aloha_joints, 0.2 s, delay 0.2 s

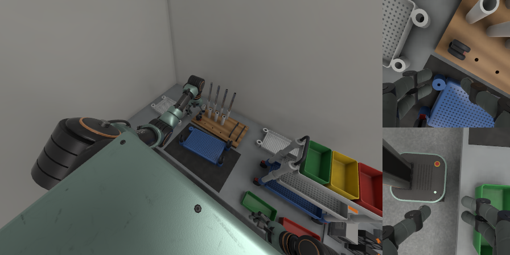R joints -33 11 136 30 -99 5, 233 -175 106, -1 36 -93, 99 11 3, 42, tips 0 -30 145, 12 29 147, -12 29 147. L joints 31 16 72 14 -103 112, 568 364 128, 1 1 -100, 46 -89 0, 39, tips 0 29 145, 12 -28 146, -12 -28 146. Torso joints 769. Base. Head 37 55. Camera 109 44 768, 45 35 -82, 61 -79 0
[0.535, 0.284, 1.264, 0.246, -1.797, 1.957, 0.31, 0.000, 0.029, 0.145, 0.012, -0.028, 0.146, -0.012, -0.028, 0.146, -0.580, 0.187, 2.375, 0.528, -1.732, 0.089, 0.33, 0.000, -0.030, 0.145, 0.012, 0.029, 0.147, -0.012, 0.029, 0.147, 0.769, 0.000, 0.000, 0.000, 0.653, 0.960]

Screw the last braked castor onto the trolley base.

[0.649, 0.250, 1.102, 0.197, -1.755, 2.656, 0.31, 0.000, 0.028, 0.145, 0.012, -0.028, 0.146, -0.012, -0.028, 0.146, -0.580, 0.188, 2.375, 0.529, -1.731, 0.089, 0.33, 0.000, -0.030, 0.145, 0.012, 0.029, 0.146, -0.012, 0.029, 0.146, 0.769, 0.000, 0.000, 0.000, 0.653, 0.960]
